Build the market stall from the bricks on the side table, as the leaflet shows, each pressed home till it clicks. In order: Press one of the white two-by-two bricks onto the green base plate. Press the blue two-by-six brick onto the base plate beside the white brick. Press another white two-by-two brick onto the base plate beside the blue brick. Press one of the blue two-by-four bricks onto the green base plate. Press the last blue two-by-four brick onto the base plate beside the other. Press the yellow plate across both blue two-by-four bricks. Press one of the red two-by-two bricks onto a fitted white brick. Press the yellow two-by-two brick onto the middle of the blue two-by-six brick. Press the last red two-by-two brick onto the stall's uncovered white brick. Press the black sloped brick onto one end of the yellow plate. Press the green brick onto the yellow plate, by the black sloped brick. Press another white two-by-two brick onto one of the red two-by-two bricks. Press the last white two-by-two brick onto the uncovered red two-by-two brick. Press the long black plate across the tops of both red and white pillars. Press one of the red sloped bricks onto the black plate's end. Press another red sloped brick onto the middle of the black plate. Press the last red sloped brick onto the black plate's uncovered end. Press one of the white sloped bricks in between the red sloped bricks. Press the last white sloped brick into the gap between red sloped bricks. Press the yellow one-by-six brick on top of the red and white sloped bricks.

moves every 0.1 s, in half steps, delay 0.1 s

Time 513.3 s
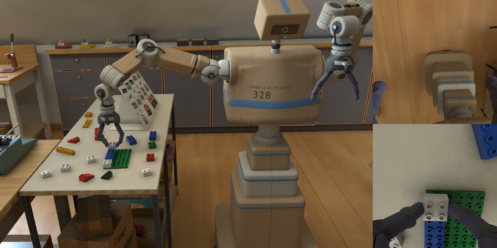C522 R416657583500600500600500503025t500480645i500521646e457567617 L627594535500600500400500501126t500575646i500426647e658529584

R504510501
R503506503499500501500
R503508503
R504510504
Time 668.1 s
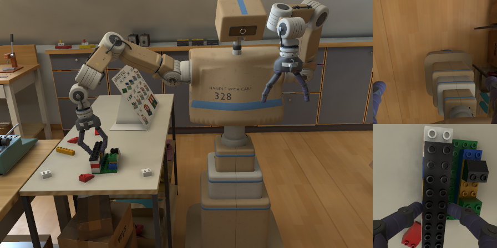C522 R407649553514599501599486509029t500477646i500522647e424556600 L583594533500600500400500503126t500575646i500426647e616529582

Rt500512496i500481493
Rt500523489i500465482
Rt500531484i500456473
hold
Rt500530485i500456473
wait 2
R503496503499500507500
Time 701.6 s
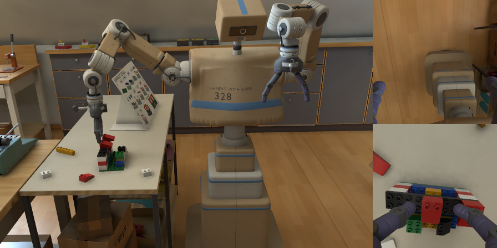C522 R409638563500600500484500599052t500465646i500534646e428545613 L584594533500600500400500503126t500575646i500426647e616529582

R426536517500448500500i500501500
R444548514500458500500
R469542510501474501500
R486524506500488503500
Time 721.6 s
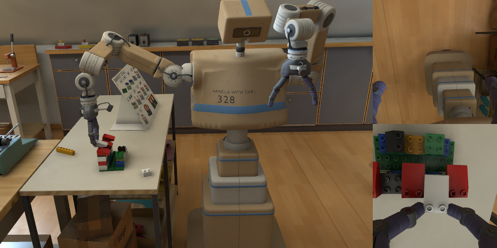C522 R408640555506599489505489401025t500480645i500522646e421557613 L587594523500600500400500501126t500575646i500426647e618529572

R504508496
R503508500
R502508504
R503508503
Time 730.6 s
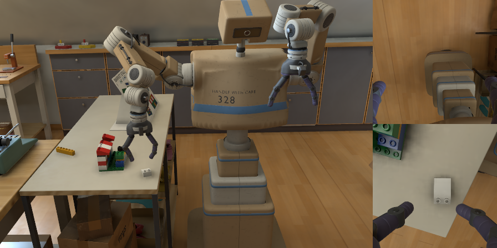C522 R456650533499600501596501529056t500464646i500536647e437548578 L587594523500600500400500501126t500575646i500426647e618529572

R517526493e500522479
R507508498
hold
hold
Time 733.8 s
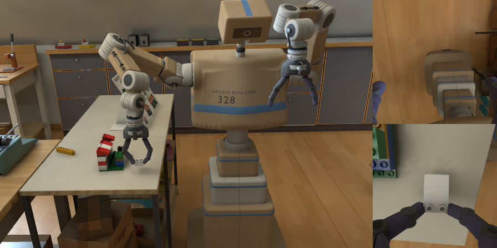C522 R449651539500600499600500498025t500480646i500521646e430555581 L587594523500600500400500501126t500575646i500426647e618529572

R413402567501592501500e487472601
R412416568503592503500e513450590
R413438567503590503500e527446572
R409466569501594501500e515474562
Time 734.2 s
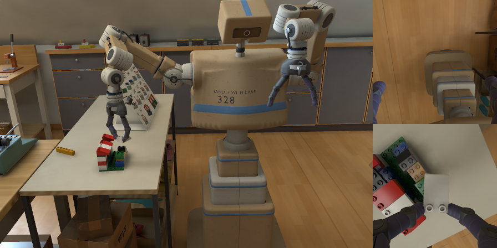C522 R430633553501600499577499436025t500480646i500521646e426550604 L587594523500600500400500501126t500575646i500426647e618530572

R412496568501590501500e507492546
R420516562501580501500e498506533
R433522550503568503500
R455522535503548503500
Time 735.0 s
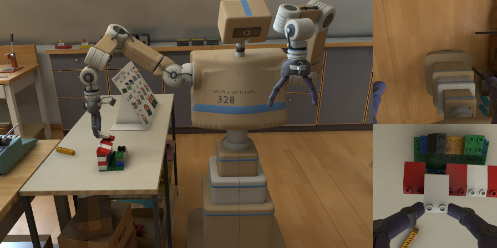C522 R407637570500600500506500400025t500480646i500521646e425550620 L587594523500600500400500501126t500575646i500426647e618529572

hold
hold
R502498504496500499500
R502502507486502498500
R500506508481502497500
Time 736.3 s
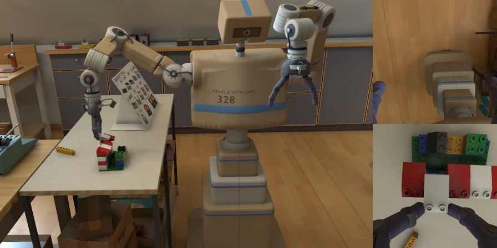C522 R407641571501600498505498400025t500480646i500521646e424553621 L587594523500600500400500501126t500575646i500426647e618530572

R501508501
R501508501
R503506503
hold
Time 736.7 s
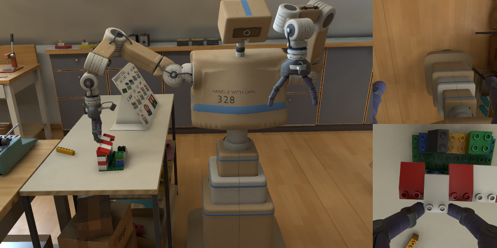C522 R406643570501600500505500400025t500480646i500521646e423554620 L587594523500600500400500501126t500575646i500426647e618529572

hold
R501496501
hold
Rt500512496i500481494
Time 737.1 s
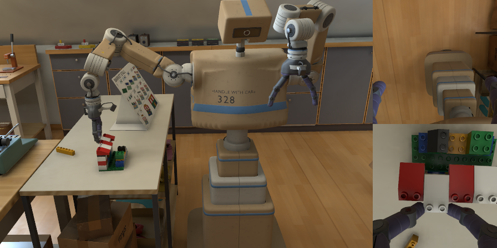C522 R407643570501600500505500400025t500480646i500521646e423554620 L587594523500600500400500501126t500575646i500426647e618529572

Rt500501500i500499500
Rt500498500i500502500
Rt500496500i500504500
Rt500490500i500510500
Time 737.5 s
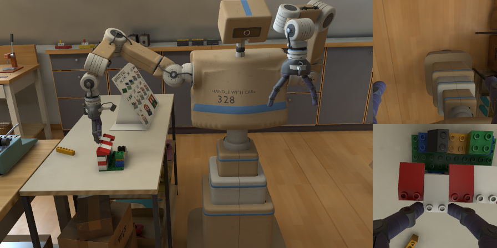C522 R406643570501600500505500400029t500478646i500523647e423554620 L587594523500600500400500501126t500575646i500426647e618529572

Rt500481500i500518500
Rt500486500i500513500
hold
hold
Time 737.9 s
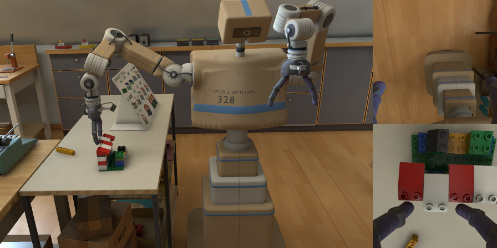C522 R406644570501600500505500400059t500462646i500538647e423554620 L587594523500600500400500501126t500575646i500426647e618529572

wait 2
R503494503
R503484503500492500500
R506466503500476500500
R509454502499452501500
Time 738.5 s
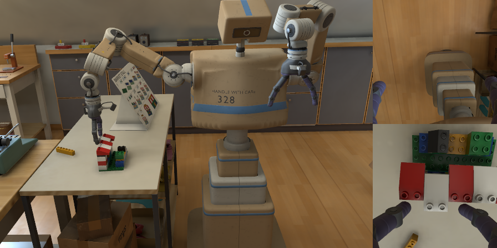C522 R407642570501600500508500400062t500460646i500539647e423554620 L587594523500600500400500501126t500575646i500426647e618529572

R511452502499430504500
R511462502500416506500
R513480501502410507500
R514494502503412508500
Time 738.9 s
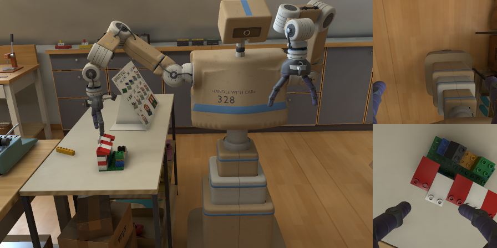C522 R408633571498600500554501416063t500460646i500539647e428547621 L587594523500600500400500501126t500575646i500426647e618529572

R513498504503412508500
R513500504505414507500
R511504502506420505500
R510512501504432504500e505492491
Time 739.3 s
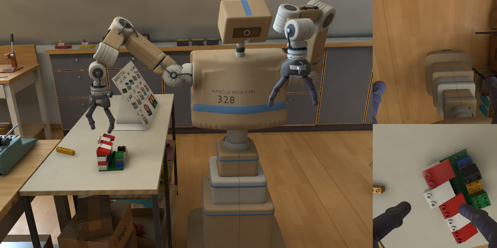C522 R411633571493600500594507466063t500460646i500539647e431544621 L587594523500600500400500501126t500575646i500426647e618529572

R507522504503454503500
R504524504501474501500
R503520503500488500500
R503512503
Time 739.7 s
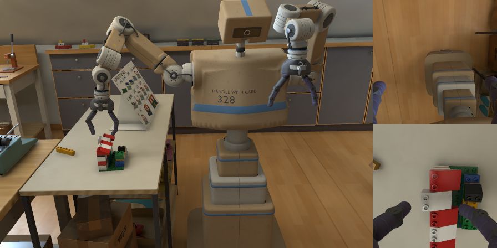C522 R412638571491600500600509504063t500460646i500539647e431543620 L587594523500600500400500501126t500575646i500426647e618529572

hold
hold
hold
hold
R501510501500498500500t500505500i500495500
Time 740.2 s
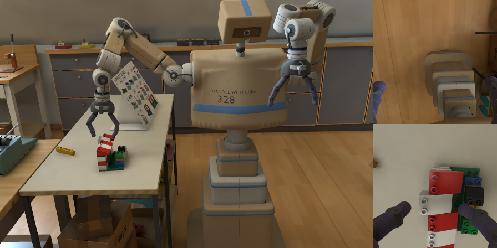C522 R412640571491600499599509505063t500460646i500539647e430544620 L587594523500600500400500501126t500575646i500426647e618529572

R503524500
R501522501t500505500i500495500
R501516501t500505500i500495500
R503506503t500505500i500495500
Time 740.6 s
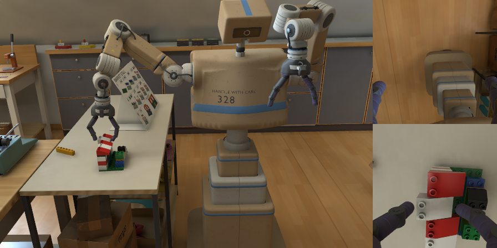C522 R412644570491600499599509506054t500465646i500535647e428547618 L587594523500600500400500501126t500575646i500426647e618529572

R503502503t500505500i500494500
Rt500505500i500494500
Rt500504499i500493498
Rt500513496i500480494
Rt500522493i500468488
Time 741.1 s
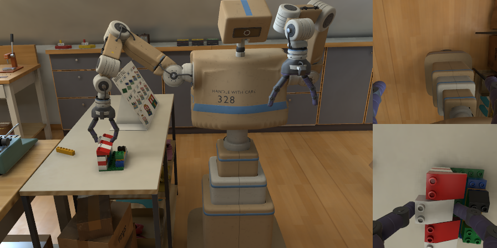C522 R412646570491600499599509506044t500470646i500531647e427547618 L587594523500600500400500501126t500575646i500426647e618529572

Rt500525491i500465486
Rt500525491i500464486
hold
hold
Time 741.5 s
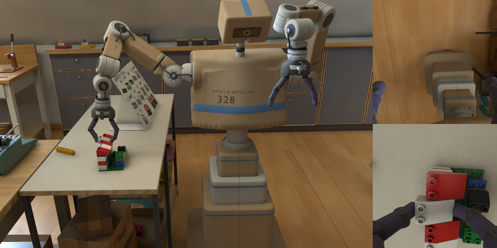C522 R412646570491600499599509506041t500472645i500529646e427547618 L587594523500600500400500501126t500575646i500426647e618529572

R501494501
hold
R506496503
R513496504501500499500
R516496503500502497500
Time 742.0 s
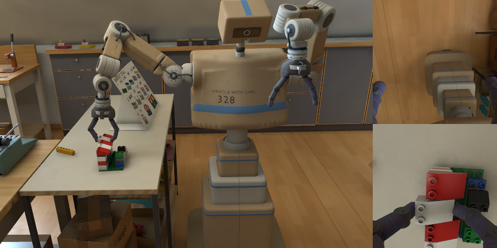C522 R412645570491600499599509506041t500472645i500529646e427547618 L587594523500600500400500501126t500575646i500426647e618529572

R514496502
R510496504
R506498503
R501502501
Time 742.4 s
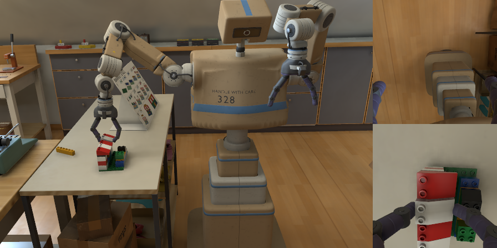C522 R415645571492600499600508505041t500472645i500529646e427547619 L587594523500600500400500501126t500575646i500426647e618529572

R501504501
R503508503
R504512504
R504516504
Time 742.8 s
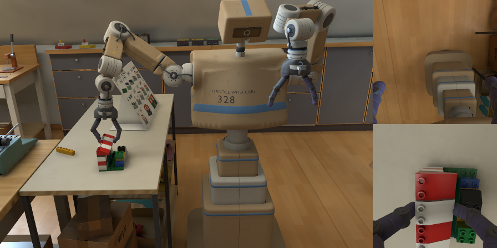C522 R415646571492600499600508505041t500472645i500529646e427548618 L587594523500600500400500501126t500575646i500426647e618529572

R504518504501500499500
hold
hold
R503504503
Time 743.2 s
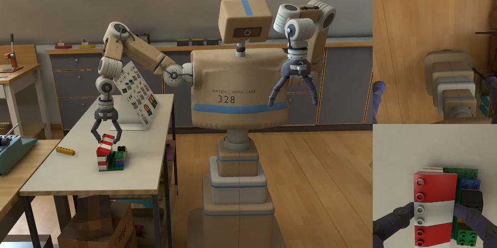C522 R415647571492600499600508505041t500471645i500529646e426548618 L587594523500600500400500501126t500575646i500426647e618529572

R503496503
R503496503
hold
hold
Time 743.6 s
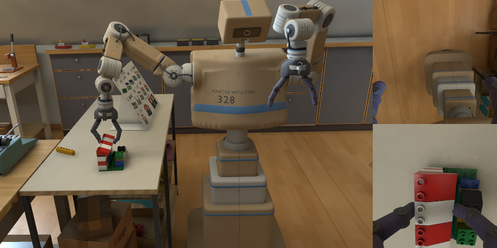C522 R415647571493600500600507505041t500471645i500529646e427548618 L587594523500600500400500501126t500575646i500426647e618530572

R501496501t500513497i500481495
R501494501t500501500i500499500
Rt500498500i500502500
R500490503t500496500i500504500
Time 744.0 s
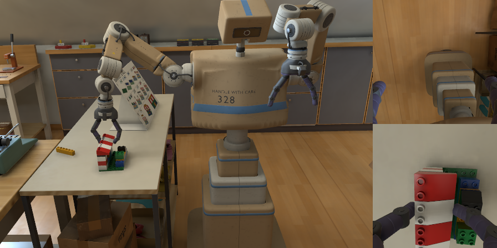C522 R415647571493600500600507505043t500470646i500530646e427548618 L587594523500600500400500501126t500575646i500426647e618529572

R500474503t500496500i500504500
R493456505500496500500
R465446512500478500500t500498500
R432444519503458500500e513486509
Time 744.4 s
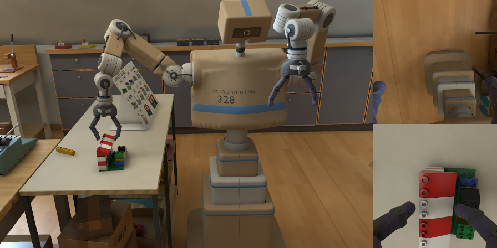C522 R414642571493600500600507507052t500466646i500534646e429545619 L587594523500600500400500501126t500575646i500426647e618529572

R401462529504440496500t500499500i500501500e498502496
R383488535505428494500t500499500
R376518536503424494500
R373540537501424496500
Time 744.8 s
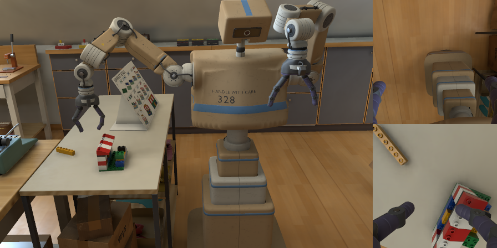C522 R394635576497600500589503546054t500465646i500535646e429545619 L587594523500600500400500501126t500575646i500426647e618530572

R384564533501432499500
R404578529501440501500
R435570522500458503500
R461552516499476504500
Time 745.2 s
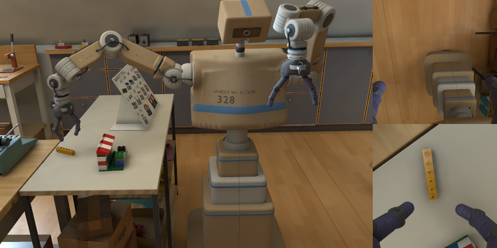C522 R370647583501600500555499584054t500464646i500535646e421557606 L587594523500600500400500501126t500575646i500426647e618529572

R485526508499490504500
R499508504499496501500
hold
hold
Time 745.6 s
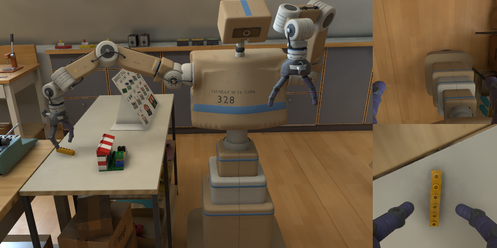C522 R364655585500600500545500589054t500464646i500535646e418564604 L587594523500600500400500501126t500575646i500426647e618529572

hold
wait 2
R506498503
hold
R503496503
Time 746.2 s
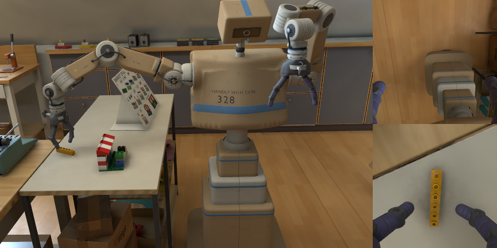C522 R364655585500600500545500589054t500464646i500535646e418564604 L587594523500600500400500501126t500575646i500426647e618529572

hold
hold
R502512504t500504500i500495500
R502528504
R502530504t500504500i500495500
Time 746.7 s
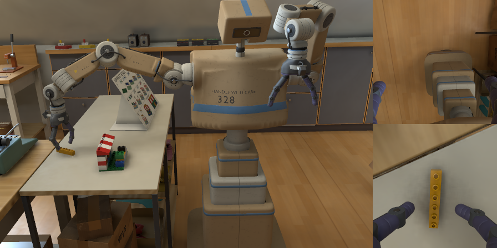C522 R364657585500600500545500589050t500466646i500533646e418564604 L587594523500600500400500501126t500575646i500426647e618529572

R501522501t500504500i500495500
R504510501t500504500i500495500
R503502503t500504500i500495500
Rt500504500i500495500
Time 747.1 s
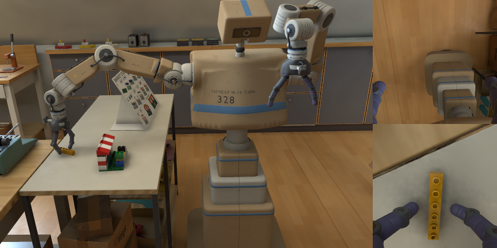C522 R364662585500600500545500589040t500471646i500527646e417568604 L587594523500600500400500501126t500575646i500426647e618529572

Rt500504500i500495500
Rt500504500i500495500
Rt500504500i500495500
Rt500504500i500495500
